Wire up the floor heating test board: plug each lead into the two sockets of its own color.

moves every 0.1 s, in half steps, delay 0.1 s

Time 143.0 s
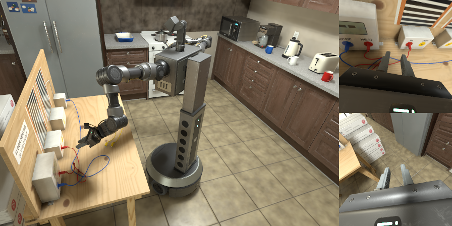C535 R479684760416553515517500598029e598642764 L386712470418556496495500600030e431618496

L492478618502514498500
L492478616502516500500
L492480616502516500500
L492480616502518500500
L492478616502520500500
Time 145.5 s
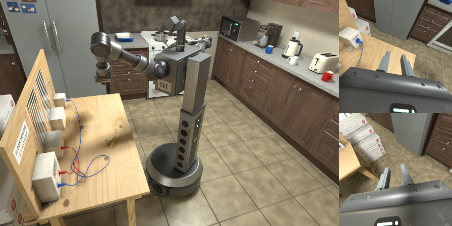C535 R479684760416553515517500598029e598642764 L381684615456553573586500551030e414592534

L500498504
hold
hold
hold
hold
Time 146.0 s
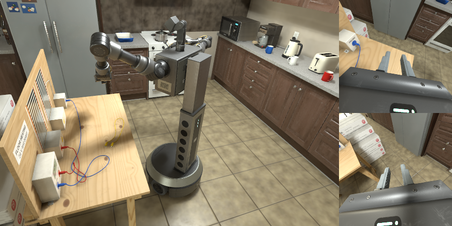C535 R479684760416553515517500599029e598641764 L380684617458552574587500550030e413592534

B500500504
B500500511
B500500519
B500500527
R498498498 L498500496 B500500534
B500500541
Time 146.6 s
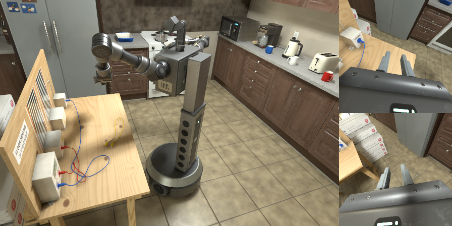C535 R472684757416553510512500599029e591641767 L380683609454552572584500554030e417592528

R498500498 L500500498 B500500548
B500500554
R498500500 L500500498 B500500560
B500500566
B500500571
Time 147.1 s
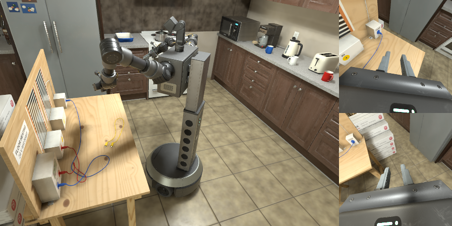C535 R446684743415553495494500600029e562641774 L384683581442552562573500568030e435592507

R500498498 B500500574
L502500498 B500500577
R500500498 B500500580
B500500582
B500500585
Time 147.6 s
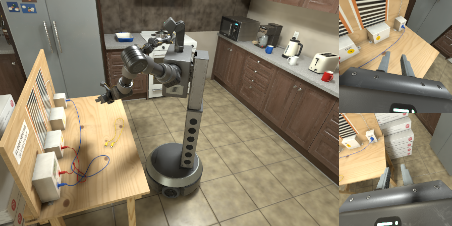C535 R414684713420553472467500594029e516641775 L399684539427552544551500586030e469593483

B500500585
B500500584
B500500585
B500500582
B500500581
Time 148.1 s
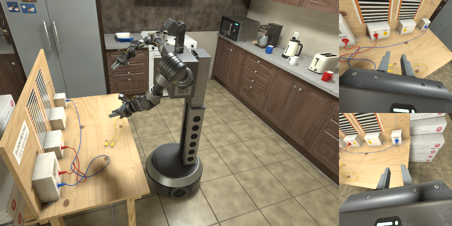C535 R389684669433553448439500579029e467641760 L429684500417552519522500598030e513593469

B500500578
B500500574
B500500569
B500500565
B500500558
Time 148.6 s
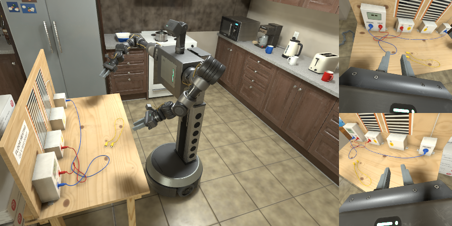C535 R379684625450553431419500558029e428641734 L466684474415552494493500600030e555593468

R500500502 L498500502 B500500554
B500500547
R500500502 B500500541
B500500533
R500500504 B500500526
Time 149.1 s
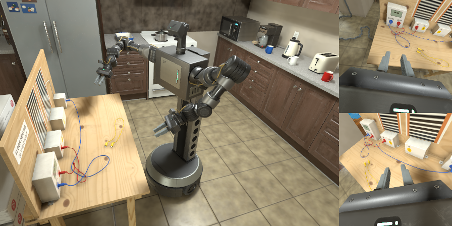C535 R380684595464553423409500542029e407641712 L494684464418552478474500597030e582593474

L498498500 B500500518
B500500510
R500500502 L496500502
L498500502
hold
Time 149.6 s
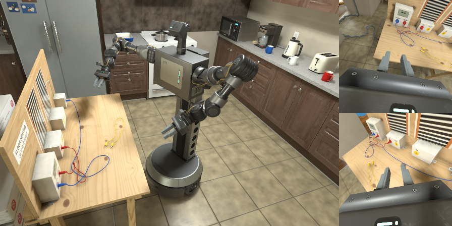C535 R381684586469553421407500536029e402641704 L502684461419552473469500595030e590593477

hold
hold
R508510483500498500500
R516522464500496500500
R525534441500492500500
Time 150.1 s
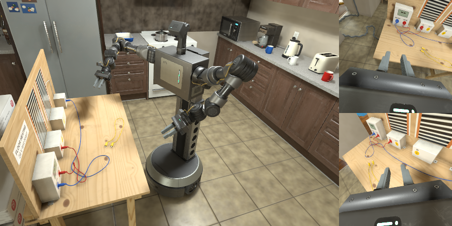C535 R382686585470553421407500536029e401641703 L502683462419552473469500595030e590593477

R531542425500490500500
R536548416502488500500
R539550412500488500500
R539550410500488500500e462520401
R539550412500488500500e470522400
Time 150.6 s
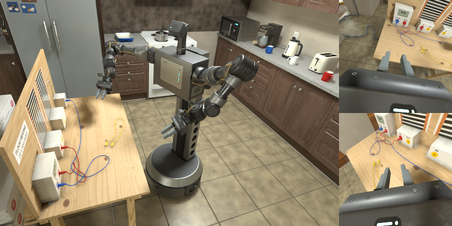C535 R391698564477553418404500527029e391645684 L502684461419552473469500595030e590592477

R539550412500488500500
R539550414500488500500
R537550414500488500500
R537550414500488500500
R539550414500488500500e502532403
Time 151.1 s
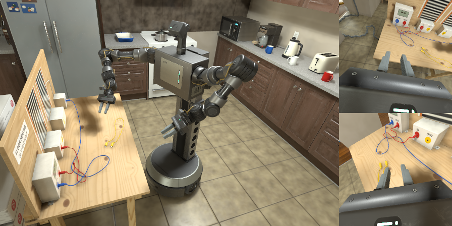C535 R401711541487554417401500516029e385653657 L502684461419552473469500595030e590592477

R539548414500490500500
R539548414502490500500
R536550418502488500500
R526552433500492500500
R516556450500496500500
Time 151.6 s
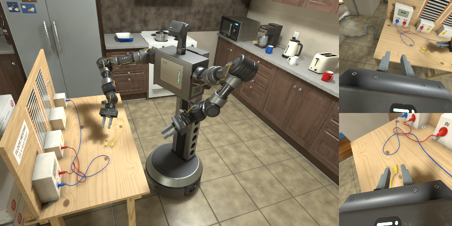C535 R411724518495555416400500505029e387662633 L502684461419552473469500595030e590592477

R506550468500498500500
R502540480
R499522492
hold
R500500500
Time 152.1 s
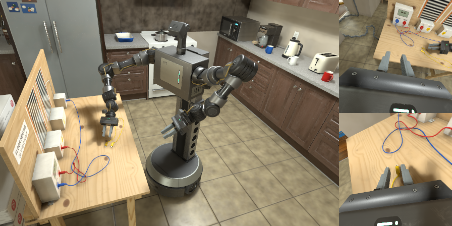C535 R412734512496555416400500504029e392670624 L502684461419552473469500595030e590592477

hold
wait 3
R499512492
R498526484
R498534480
R498534482
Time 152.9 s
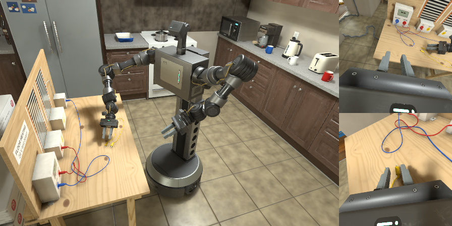C535 R412738509496555416400500504029e393672622 L502683461419552473469500595030e590593477

R500528486
R499524494
R498520496
R500518496e505502491
Re503500492
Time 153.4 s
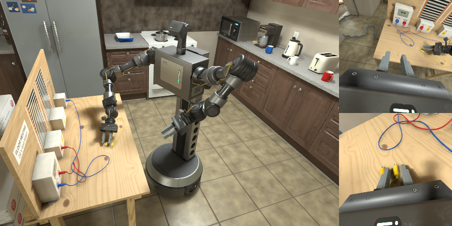C535 R411745506496555416400500504029e396677619 L502683461419552473469500595030e590593477

R498504500500500500500
hold
hold
hold
R502500500500500500470
hold
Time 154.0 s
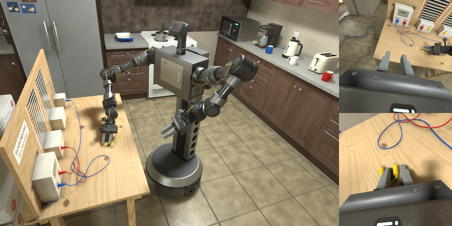C535 R411746506496555416400500504029e396677618 L502683461419552473469500595030e590593477

hold
hold
hold
hold
R498486500500504500500
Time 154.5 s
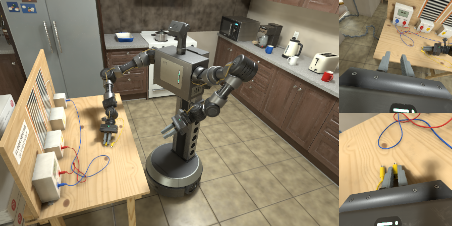C535 R411746506497555416400500504012e396677618 L502683461419552473469500595030e590593477

R496466500500510500500
R490446501500520500500
R480430502500530500500
R464430500500536500500
R446438499500538500500
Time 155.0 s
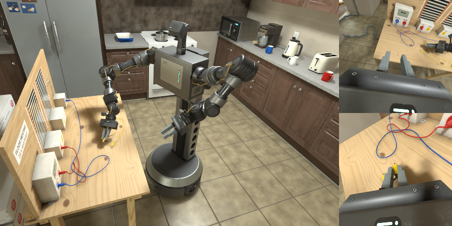C535 R408734507482554418402500521012e394673618 L502683461419552473469500595030e590593477

R434454500500538500500
R428458499500540500500
R430466500500540500500
R435478502500540500500
R437492504500540500500
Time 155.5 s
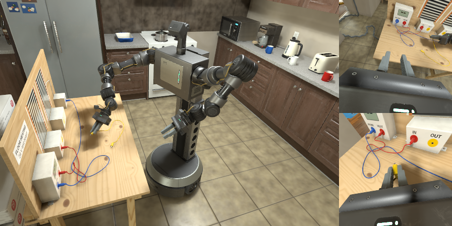C535 R391722507456554429415500553012e394668616 L502683461419552473469500595030e590593477

R439504503502540500500
R441514503502540500500
R445524505500542500500
R447532506500540500500
R449532506500540502500
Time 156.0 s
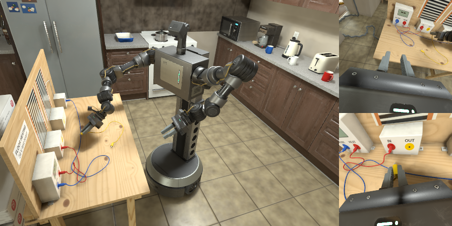C535 R376726508433555450440501580012e399672607 L502684461419552473469500595030e590592477

R449532504500538502500
R451530502500534500500
R448524498500526500500
R447518492500516500500
R447514486
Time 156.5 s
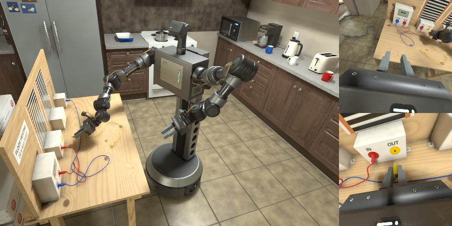C535 R362733508421555471466500594012e408677596 L502684461419552473469500595030e590592477

R454510484
R467504488
R485500494
hold
R500498500
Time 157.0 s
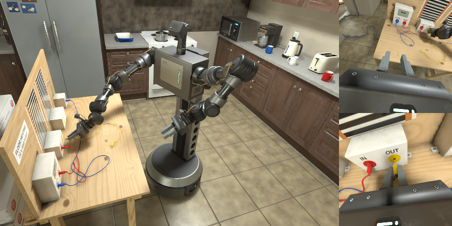C535 R353735505421555472467500594012e413676590 L502684461419552473469500595030e590592477

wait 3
R500500500
hold
hold
R492498499
R484498498
R482498496
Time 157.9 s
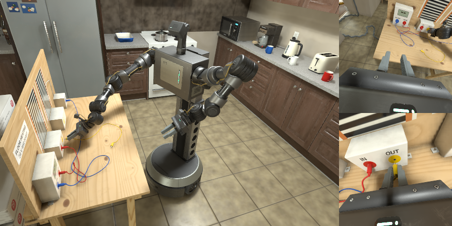C535 R352735505421555472467500594012e413676589 L502683461419552473469500595030e590593477

R485500494
R483500492
R481498494
R477498491
R471498490
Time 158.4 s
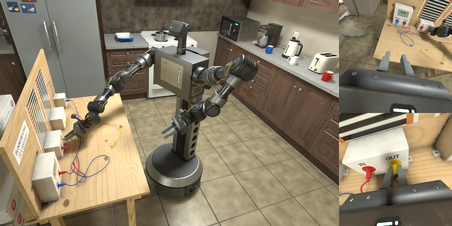C535 R349735504422556473467500594012e416675585 L502683462419552473469500595030e590593477

R473498491
R481498494
R486498496
R492498499
R498498502
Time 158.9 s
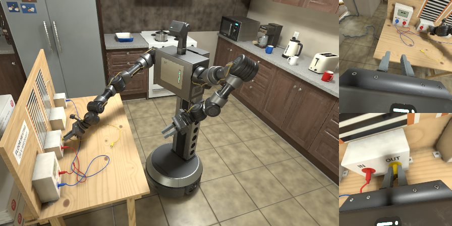C535 R348735503422556473467499594012e419675583 L502683462419552473469500595030e590593477

R504498502
hold
R504496502
hold
hold
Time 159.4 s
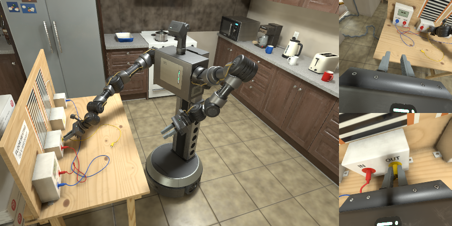C535 R348735504421555472466500594012e416675585 L502684461419552473469500595030e590593477

R504496500500502500517
hold
hold
R504498502500500502500
R504498502500498500500
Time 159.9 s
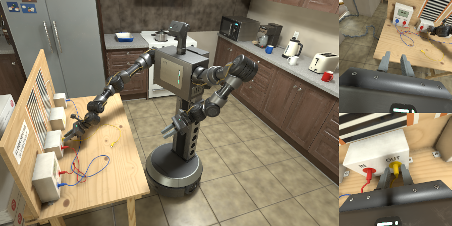C535 R348734504421555473467500595029e416675585 L502683461419552473469500595030e590592477

R514486504500494500500
R529464508500488500500
R551444512500480500500
R571432517500472500500
R587446517500464500500
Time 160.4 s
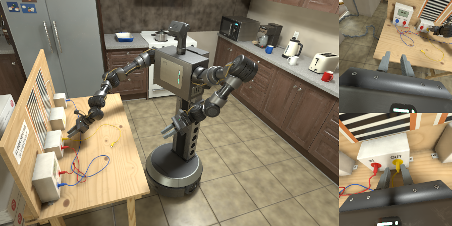C535 R357726505424555464457500590029e407672595 L502684461419552473469500595030e590593477

R597470516500460500500
R601488512502460498500
R603494513502460498500e475486543
R601498510500458500500
R597502512500458500500
